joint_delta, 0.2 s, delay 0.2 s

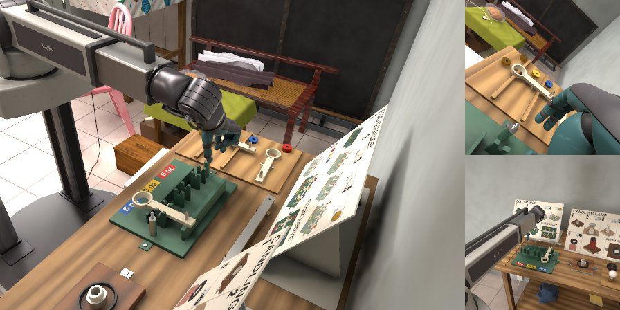R joints 0 90 130 36 -94 -95, 633 105 114, 0 -1 -100, -11 99 -1, 37, tips 15 22 122, 24 74 123, 6 73 123, -9 32 78, -18 32 70. Torso joints 656. Base. Camera 1022 -487 658, -39 69 -61, 83 55 9

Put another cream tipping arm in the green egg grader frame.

R388498500510565585501t500499500i500500500r500500500l500500501 B500500500
